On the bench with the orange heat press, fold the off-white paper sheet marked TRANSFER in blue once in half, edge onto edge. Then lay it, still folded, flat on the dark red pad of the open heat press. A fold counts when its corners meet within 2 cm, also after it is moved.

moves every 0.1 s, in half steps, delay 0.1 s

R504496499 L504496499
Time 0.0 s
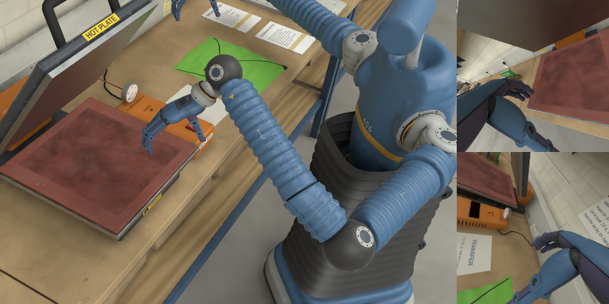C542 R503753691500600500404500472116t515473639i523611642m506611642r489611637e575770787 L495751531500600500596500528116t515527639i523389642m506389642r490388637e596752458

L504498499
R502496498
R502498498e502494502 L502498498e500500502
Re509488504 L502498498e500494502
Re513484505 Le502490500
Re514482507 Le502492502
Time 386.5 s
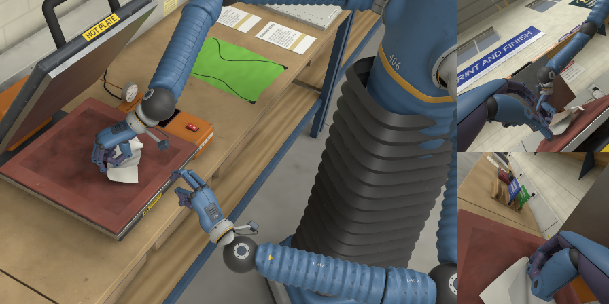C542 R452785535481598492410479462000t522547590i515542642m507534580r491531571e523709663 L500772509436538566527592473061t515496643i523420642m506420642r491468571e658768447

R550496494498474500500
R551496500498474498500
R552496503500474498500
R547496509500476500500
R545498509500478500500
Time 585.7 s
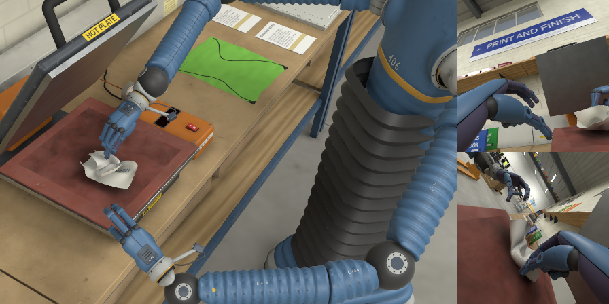C542 R450786551462587468466455418000t517531644i515549642m506536572r491533563e525727699 L465775485441523578548587511056t515494644i523423643m506423642r491469571e626771462

R502494502507496496500t498497500i500505500m500501504r500499506
R502494502509498496500t498498500i500503500m500500503r500499505
R503496504511498494500t498495500i500506500m500500503e490432463
R501494504511498494500t498497500i500503500m500500503e491418457
R501492506511498496500t499495500i500505500
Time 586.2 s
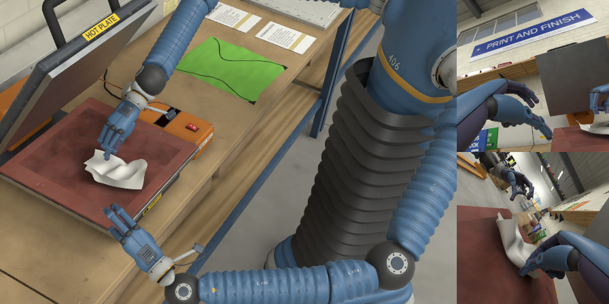C542 R450786551466590474466463414002t516528645i515555642m506535576r491532570e523712694 L465775485441523578548587511056t515494644i523423643m506423642r491469571e626771462

R503494505509498496500t499498500i500501500
R502492508507500496500t499495500i500504500m500500503
R503492505505500497500t498497500i499502500
R505492505506502499500t498494500i499505500
R507488505504504501500t499498500i500501500m501500502
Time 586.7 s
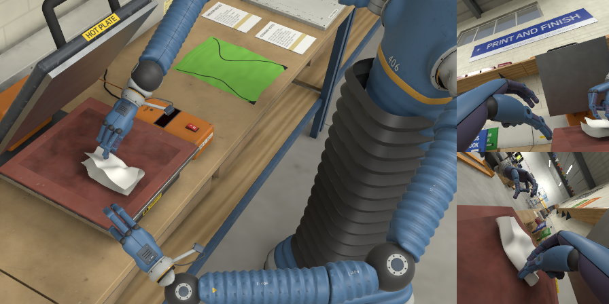C542 R450785552469593480466470411009t516524645i515560642m506535578r491532570e522702690 L465774485441523578548587511056t515494644i523423643m506423642r491469571e626771462

R509484504505506503500t499495500i500504500
R509482506503506505500t499498500i500501500m501500502
R511476504503506504500t498494500i500505500
R513470503503508504500t498493500i500506500m500500502
R515460503503510504500
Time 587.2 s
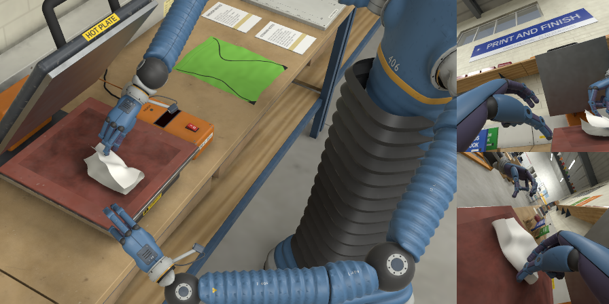C542 R451781553466593486462472412015t517519645i515565642m506534578r491532570e523702692 L466775485441523578548587511056t515494644i523423643m506423642r491469571e626771462

R521456504504510501500t498495499
R526446509507512496500
R532444514506512491500
R523462512504508491500
R509484506
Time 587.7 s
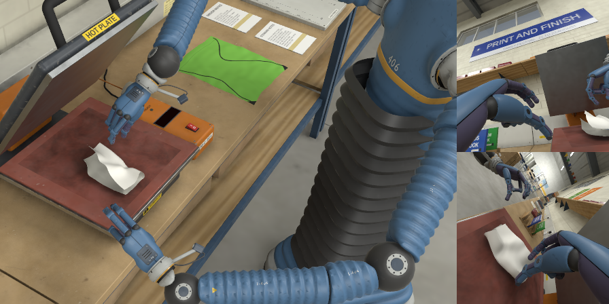C542 R457770555466594493453477415021t517515644i515569642m506533579r491532570e523696693 L465775485441523578548587511056t515494644i523423643m506423642r491469571e626771462

hold
hold
hold
hold
R498496490502502498500t498502500i500496500
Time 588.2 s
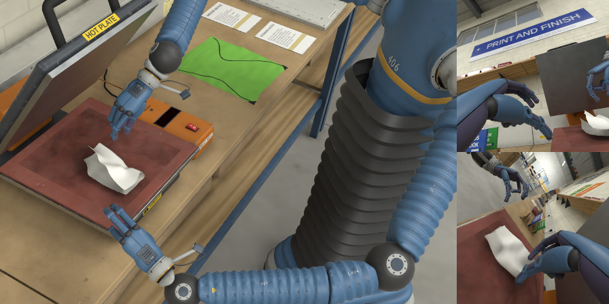C542 R458768555468595494452479415021t517515644i515569642m506533579r491532570e524694693 L465775485441523578548587511056t515494644i523423643m506423642r491469571e626771462

R491496477505504495500t498504500i500496499m500501500r500500499
R487498468507504494500t498501500i500499500m500501501r500500501
R487496468507504494500t498503500i500498500
R488496472507504494500t499505500i500496501r500500501
R488494474507504494500t499507499i500494500m500500502
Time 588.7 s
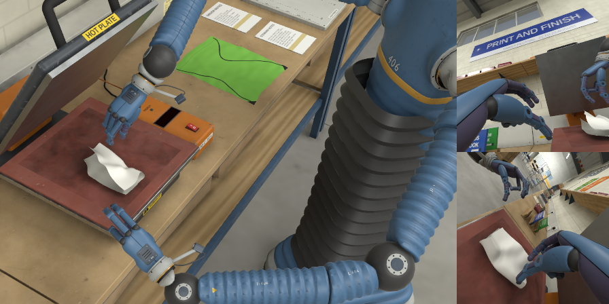C542 R455769548473596500448485416016t516518645i515566642m506534579r491532571e523692681 L465775485441523578548587511056t515494644i523423643m506423642r491469571e626771462

R490496471507504492500t499505499i500492500
R490496469507504492500t499505499i500493500
R488498472507504494500t499505499
R488500474507504494500t499505499i500494500m500500502e503512436
R491508477505502495500t499501499i500497499e505512444
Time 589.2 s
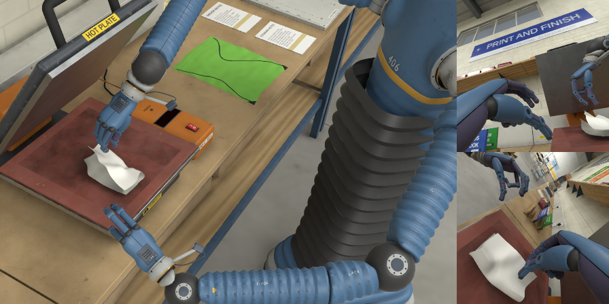C542 R452769541479598507445494417003t517528644i515557643m506535580r491532571e523693670 L466775485441523578548587511056t515494644i523423643m506423642r491469571e626771462

R492514483504502497500t499504499i500494498m500500499r500500497e504516452
R496522491504502499500t499500499i500497500m500499501r500500499e502530461
R496520493504502499500t499503499i500496499m500499500r500500499e503528465
R497518496504500497500t498498499i499499500m500499502r500500501
R497518496504500497500r500500501
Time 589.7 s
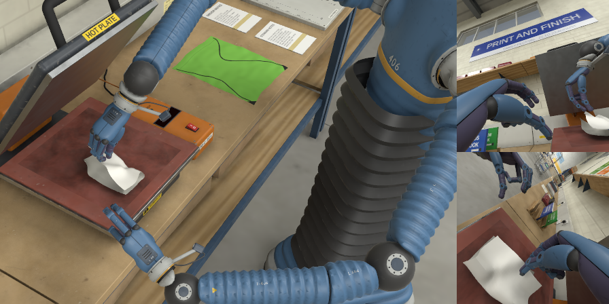C542 R450774536483598512443500418000t517534644i515551642m506535580r491532569e524696659 L465775485441523578548587511056t515494644i523423643m506423642r491469571e626771462

R497516496i500501501
R499514496502502500500
R498512498504502499500
R498512498504500497500t498497500
R498512498504500497500
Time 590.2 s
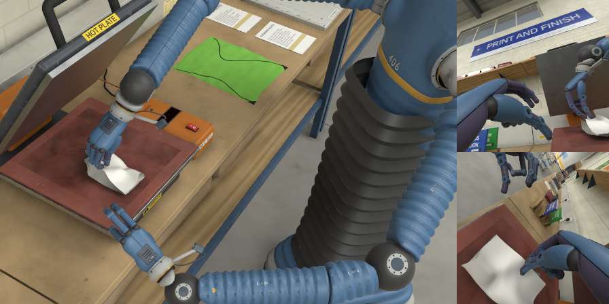C542 R449779535485598515442504418000t517534644i515552642m506535581r491532570e524699655 L466775485441523578548587511056t515494644i523423643m506423642r491469571e626771462

R498512500t498498500m501500500
R500512500502500500500
R500512502504502499500
hold
R502498502500500500500
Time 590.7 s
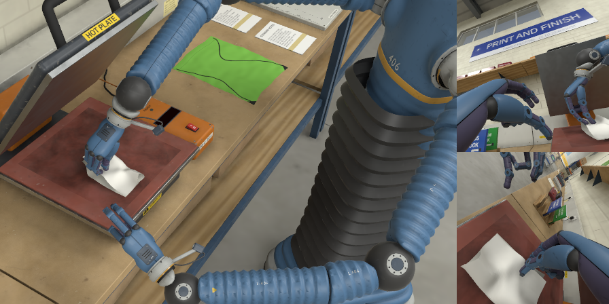C542 R448784535487597518442507419000t516532644i515552642m507534581r491532570e525702651 L465775485441523578548587511056t515494644i523423643m506423642r491469571e626771462

hold
hold
R503490504
R503486505498500500500
R503482505496500503500
